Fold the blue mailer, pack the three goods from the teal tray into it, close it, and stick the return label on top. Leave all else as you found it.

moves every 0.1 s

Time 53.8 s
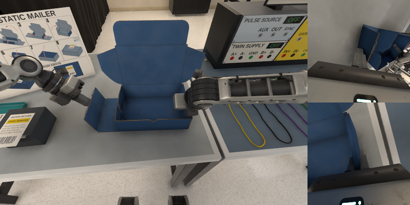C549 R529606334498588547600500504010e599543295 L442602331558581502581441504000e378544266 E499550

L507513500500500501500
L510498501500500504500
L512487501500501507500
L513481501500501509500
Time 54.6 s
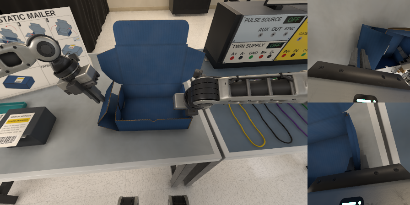C549 R529606334498588547600500504010e599542295 L452592331534594501594466504022e383539277 E499550

L520486501499500519500
L522488501500500519521e528484533
L524491501500500519500
L524494501499500518520
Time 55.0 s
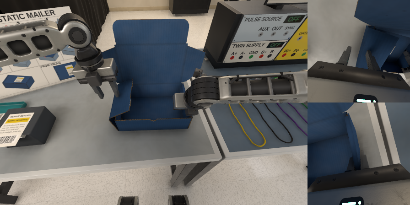C549 R529605334498588547600500504010e599542295 L462586332507600501600493504059e395533291 E499550

L522498501499501512500
L519501501500501505510
L515510501
L512518501500500500483
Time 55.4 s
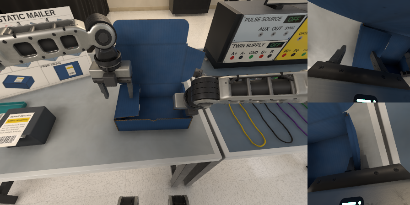C549 R529605334498588547600500504010e599542295 L469588332500600500600500504070e405532298 E499550

L509521501503500500500
L505521501506500500487
L501519501510500500500
L499517501514500501492
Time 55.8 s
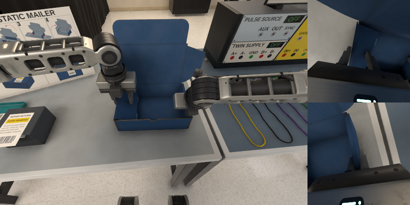C549 R529605334498588547600500504010e599542295 L471596332499599512600500504038e406536298 E499550

L497517501516500501500
L497518500516500501493
L496517500516500501495
L498515500515500501497e496507496
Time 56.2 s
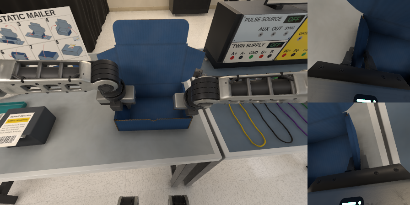C549 R529605334498588547600500504010e599542295 L470603332498593536600500504032e402539295 E499550

L498509501509500500500
L497503500503500500470
L495501500
L495500500
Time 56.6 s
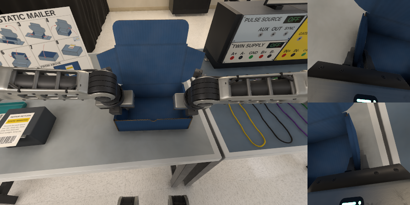C549 R529606334498588547600500504010e599542295 L469604332500591541600499504026e400540294 E499550

L494499500
L494499501
hold
L498500501500500502500
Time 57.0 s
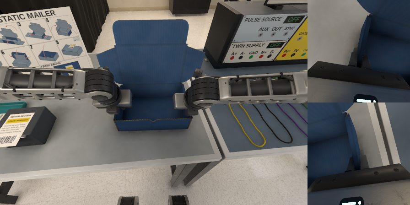C549 R529606334498588547600500504010e599542295 L467603332499591541600500504009e399540293 E499550

hold
hold
L500502501505500500497
L500504501509500500500
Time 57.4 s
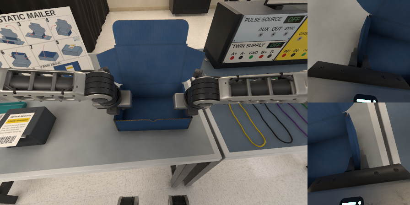C549 R529606334498588547600501504010e599542295 L467603332498589545600500504009e399540293 E499550

L500508500507500500500
L501513499
L500517499500500500509
L500519498
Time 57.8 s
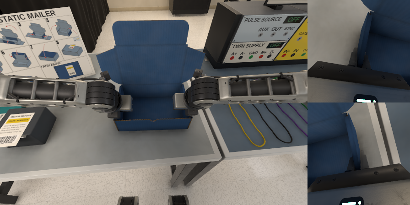C549 R529606335498588547600501504010e599542295 L467606332498588548600500504010e399542293 E499550

L500515500
L500516500
hold
L500514501
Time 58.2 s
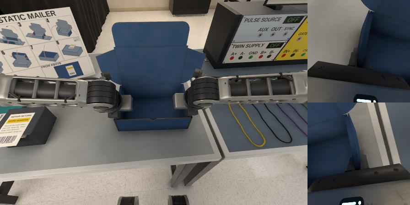C549 R529606335498588547600501504010e599543295 L467606332498588547600500504010e399543293 E499550

L500510501
L500505501
L500504501
hold
hold
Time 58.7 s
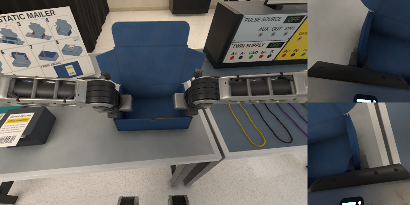C549 R529606334498588547600501504010e599542295 L467606332498588547600500504010e399542292 E499550

R500501501501500499520 L500500501502500500520e501496501
R500496501500500499519 L500495501501500500519e500494501
R500487500495500500500 L500487501495500500500
R500480499488500500500 L500480499488500500500
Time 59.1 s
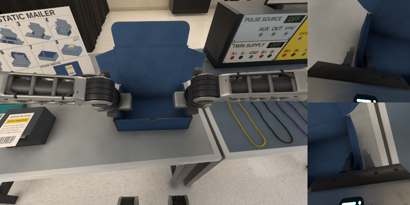C549 R529603334498590544600500504029e599541295 L467603331498590544600500504029e399540293 E499550

R500477499484500499500e496480506 L500477498485500500500
R499478498483500499500e494480507 L500478498483500499500
R500478498484500499500 L500478498483500499500
R500478498484500499497 L501478498483500499497
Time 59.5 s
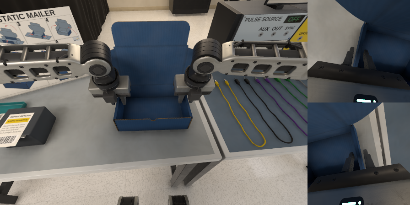C549 R529593333499598521600500504029e597533297 L467593331499598521600500504029e400533294 E499550

R500478498483500499500 L501478498483500499500
R499480497484500500474 L500481498485500499474
R498489497490500500500 L501489497491500500500
R498499497 L502500497
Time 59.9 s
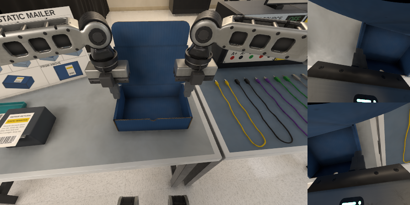C549 R529586332500600501600500504000e593530300 L467586330500600502600500504000e403530296 E499550

R499508498 L502508498499500500500
R500513499 L500513499
R500515500 L500515500
R500515500 L500515500e502503501
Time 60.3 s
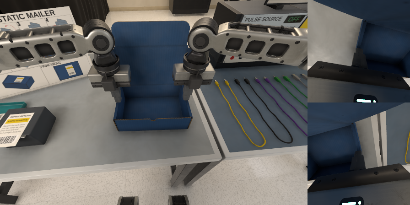C549 R528589332500600500600500504000e593532300 L468590329500600500600500504000e404532297 E499550

R500515500 L500516501
R501519500 L499519500
R501520500 L499520500
hold
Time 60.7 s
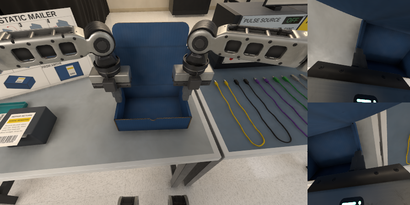C549 R528590333500600502600500504000e593533301 L468590330501600501600499504000e404532298 E499550

hold
R505496500 L494496500499499501500
R512476500 L486476500499496502510
R530471502e522484485 L468472499502488503509
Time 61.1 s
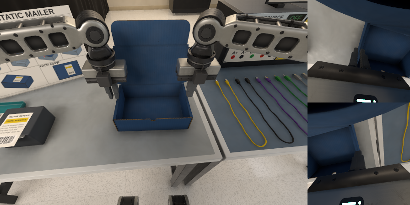C549 R532583331500600500600500504000e595530298 L464583329499600501600501509010e402529295 E499550

R548482500e534489475 L451483496504479505508
R557496502500501500500e538497469 L440498497504475507500
R558501503499502500500e534500468 L438503497504475507515
R558501502 L438503496504476507500
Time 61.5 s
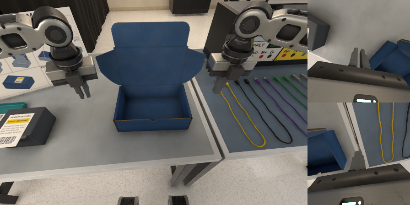C549 R556582332500600500600500502000e609528287 L438583327488599504590509544008e388527284 E499550

R555500501 L438503496504476507523
R534500501 L438503497504475507500
R512501500 L438503497504475507507
L438504497503476507500
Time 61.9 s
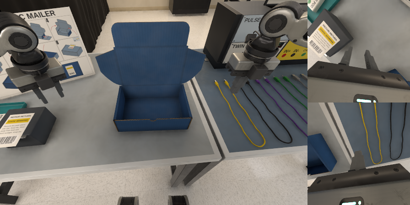C549 R568582333500600500600500502000e616529279 L411584326477597504566513574038e379529270 E499550

L439503497503476507508e488499475
L439503497504476507500e491497478
L439503497505476507507
L438503496504476507500
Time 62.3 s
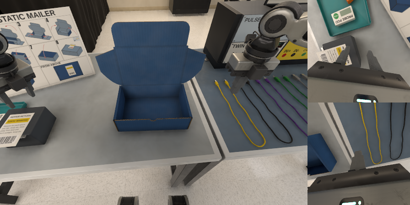C549 R568582333500600500600500502000e616529279 L385585324467594499534513593053e374528260 E499550

L438502497504476507507
L439503497504475507500
L439503497504476507508
L439503497504476508500
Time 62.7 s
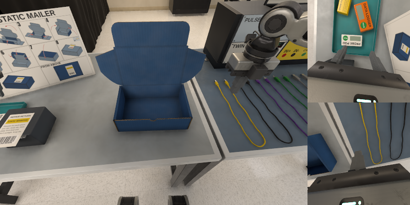C549 R568582333500600500600500502000e616529279 L358586323459591490497510599068e373530257 E499550

L439503497504476508507
L439503498504476507500e504500514
L441506498504477507503e508501520
L455520499503482506500e510507523
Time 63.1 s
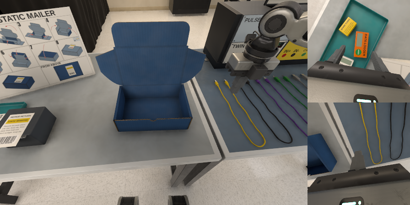C549 R568582333500600500600500502000e616529279 L332589321456587479461503592078e375530262 E499550

L472534500502489504500
L487526501502495502500
L496510501
R500500500
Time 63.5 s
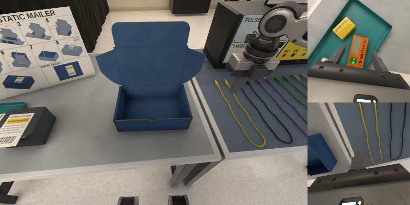C549 R568582333500600500600500502000e616529279 L327597321455587477455500589078e378534268 E499550

hold
L501501501
hold
L500508501
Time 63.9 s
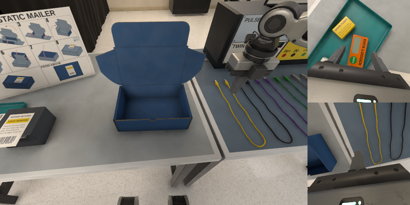C549 R568582333500600500600500502000e616529279 L327597321455587478455500589078e378534268 E499550

L500520501
L500524501
L500518501
L500510501
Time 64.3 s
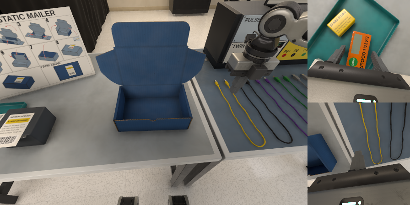C549 R568582333500600500600500502000e616529279 L327606321455587478455500589078e379538270 E499550

hold
hold
L500500499500500500460
L500500499500500500460
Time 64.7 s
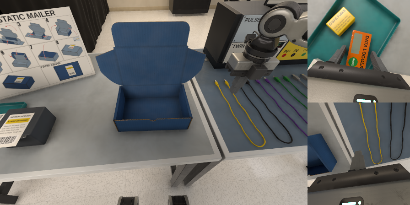C549 R568582333500600500600500502000e616529279 L327606321455587478455500589058e379538270 E499550

L500500500500500500460
L500500500500500500490
L500496500500500500490
L500478500500500500490
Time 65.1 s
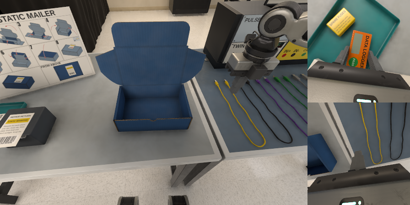C549 R568582333500600500600500502000e616529279 L327605321455587477455500589056e379538270 E499550

L500462500
L500470500
L500489500
hold
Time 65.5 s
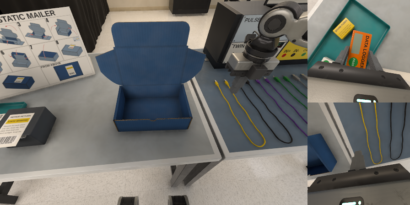C549 R568582333500600500600500502000e616529279 L327595321455587478455500589056e378534268 E499550

hold
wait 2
L520490501500507500500
L540480503500513500500
L553479503500517500500e489489475
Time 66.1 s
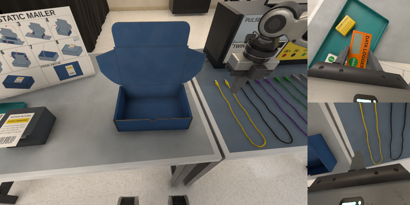C549 R568582333500600500600500502000e616529279 L335591322453587483464499593056e375532262 E499550

L559487503499520500500e492493481
L563491503499521500500e494496487
L564491504500521500500e498498493
L564490504500521499500e500497500
